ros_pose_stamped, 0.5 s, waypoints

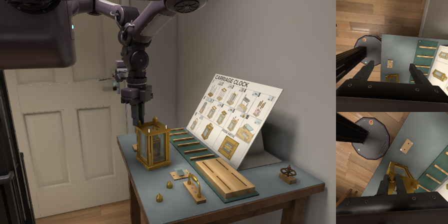R 318 35 148, 0 0 -100, 79 61 0, 17. L 331 230 222, 0 0 -100, 100 1 0, 91. Base. Camera 169 -739 411, 30 91 -28, 95 -32 0
right_pose: {position: {x: 0.3183, y: 0.0348, z: 0.1484}, orientation: {x: 0.440, y: 0.898, z: -0.001, w: 0.000}}
right_gripper: {position: 0.0168}
left_pose: {position: {x: 0.3307, y: 0.2303, z: 0.2217}, orientation: {x: -0.704, y: -0.710, z: 0.002, w: 0.000}}
left_gripper: {position: 0.0915}
base: {forward: 0.0000, left: 0.0000, turn_left: 0.000}

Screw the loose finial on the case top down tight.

right_pose: {position: {x: 0.3171, y: 0.0360, z: 0.1488}, orientation: {x: 0.825, y: 0.564, z: 0.000, w: 0.001}}
right_gripper: {position: 0.0003}
left_pose: {position: {x: 0.3305, y: 0.2303, z: 0.2217}, orientation: {x: -0.704, y: -0.710, z: 0.002, w: 0.000}}
base: {forward: -0.0001, left: 0.0000, turn_left: 0.000}
